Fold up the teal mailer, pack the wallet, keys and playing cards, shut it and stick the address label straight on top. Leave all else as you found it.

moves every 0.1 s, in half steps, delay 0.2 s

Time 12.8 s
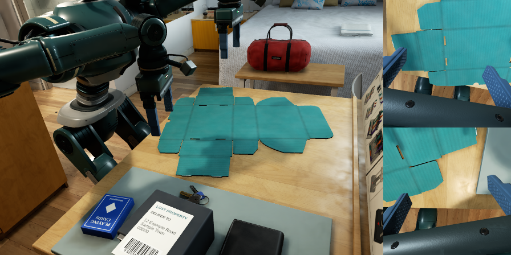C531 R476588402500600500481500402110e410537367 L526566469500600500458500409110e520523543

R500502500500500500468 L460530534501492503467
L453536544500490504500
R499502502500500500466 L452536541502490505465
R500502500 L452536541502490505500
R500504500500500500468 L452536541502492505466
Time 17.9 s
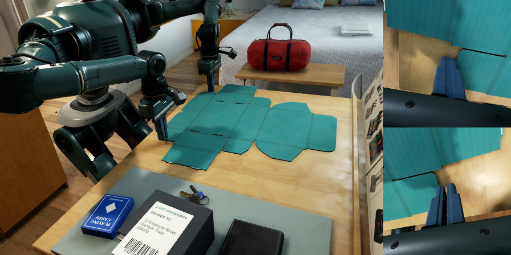C531 R472610421500600500457500410008e419544368 L512614505500600499456499410000e518544579

R599496552500500500540e599492552
R599502549500500500536e592496557
R595508547501500498529e583502559
R571520538e558510545
R543530522e536516531
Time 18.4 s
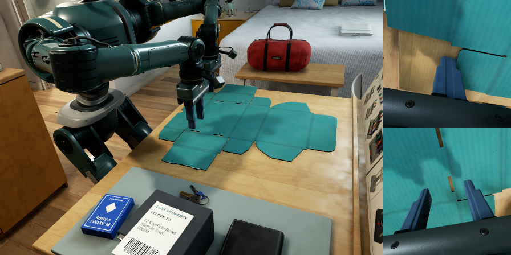C531 R498608434499600500457500410053e443542380 L512614505500600499456499410000e518544579

R521538508e519522516
R508538502 L501506503
R502524501 L495504497
L488500492502498501500
L486480487
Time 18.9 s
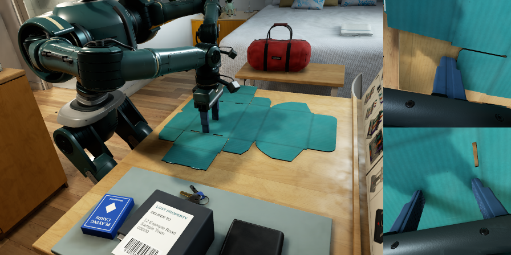C531 R506614438500600500457500410068e453545388 L512614505501600499457499410000e518544579

L492458485
L490446475
L487450467e507470472
L481462456
L477478449
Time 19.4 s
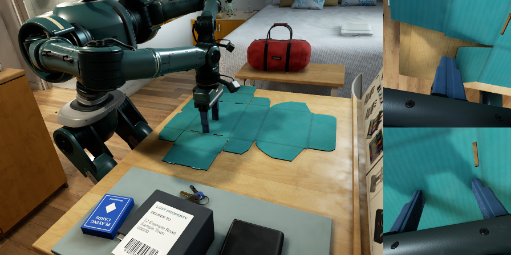C531 R506614438500600499457499410068e453545388 L510606503500600501457501410000e519541576

L476494444
L477502445
L476508449
L477516451
L479526455
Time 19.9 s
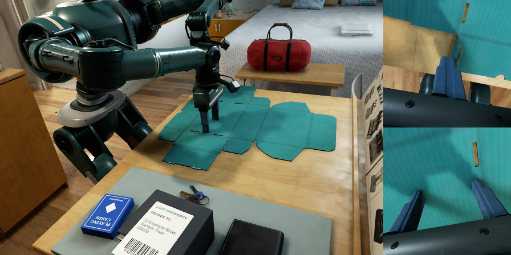C531 R506614438500600499457499410068e453545388 L503601490500600500457500410000e522537562

L482534458
L486542465e504514455
L492538479
L510496511
L530456545
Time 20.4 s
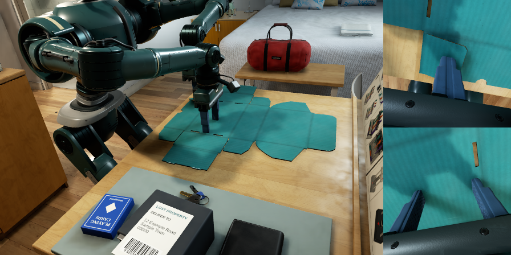C531 R506614438500600499457499410068e453545388 L498609479500600500457500410000e524540548

L551452564
L568472572
L585490569
L593500562
L593494555e481502553
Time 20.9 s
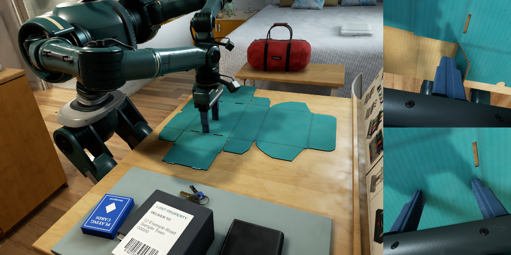C531 R506614438500600499457499410068e453545388 L510602493500600499457499410000e522538564

L591488550e482498547
L591508554e484504539
L591536565
L574550559
L552552545501500498500
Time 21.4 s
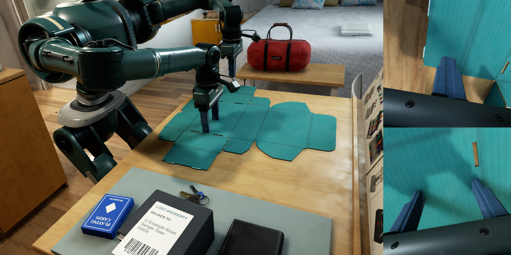C531 R506614438500600499457499410068e453545388 L534602509499600500457499410000e517539579

L526546524
L510538507
L503524499
hold
hold
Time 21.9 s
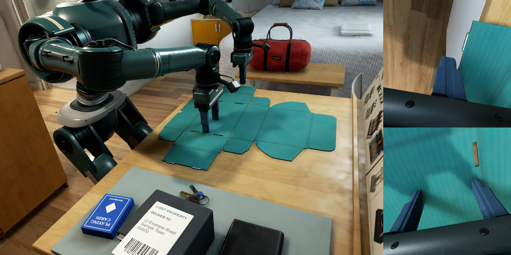C531 R506614438500600499457499410068e453545388 L544614517500600500457500410000e515545584

hold
hold
hold
L503502499
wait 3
L494500488
L489494481500498500500
L490476484
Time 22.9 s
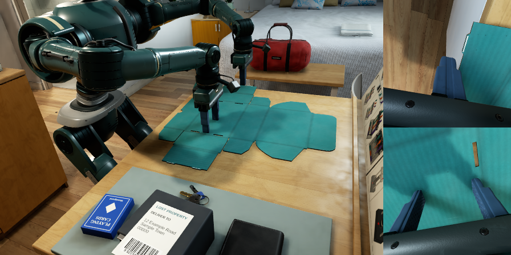C531 R506614438500600499457499410068e453545388 L544614517500600500457500410000e515545584

L495456487
L491448478
L487452472
L484458464
L481466456
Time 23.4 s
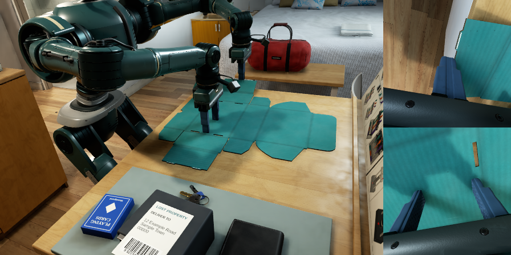C531 R506614438500600499457499410068e453545388 L542606514501600501459501409000e516542582

L476482449e514480462
L474498443e515488459
L476508444
L477508447
L477514449
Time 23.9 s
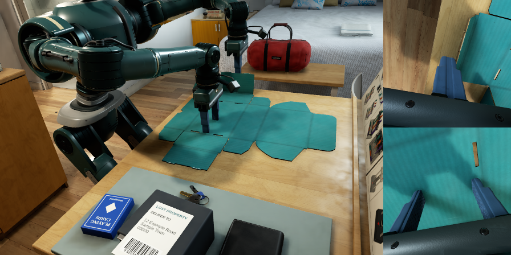C531 R506614438500600499457499410068e453545388 L536598503501600500458501409000e519538574

L478522452
L481530456
L483536461
L487544467
L492538479
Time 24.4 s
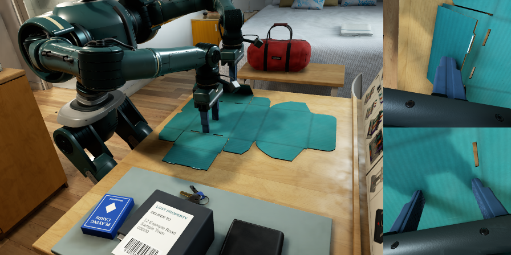C531 R506614438500600499457499410068e453545388 L531602491501600500458500409000e522539563

L509494509
L529448541
L556446560e485474555
L575470558
L592496526
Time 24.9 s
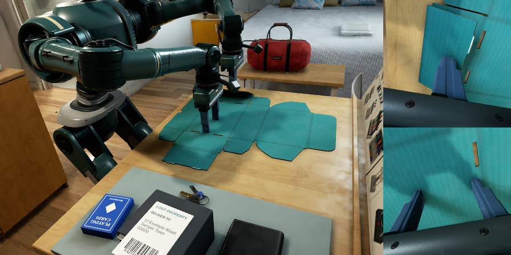C531 R506614438500600499457499410068e453545388 L531603489500600500458500409000e523540563

L597516486
L584536458
L564546449
L531544457
L504540473
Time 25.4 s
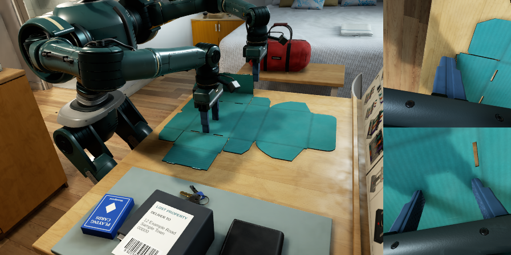C531 R506614438500600499457499410068e453545388 L553603492499600500458499409000e523541560

L495538487
L497536492
L499524497
hold
hold
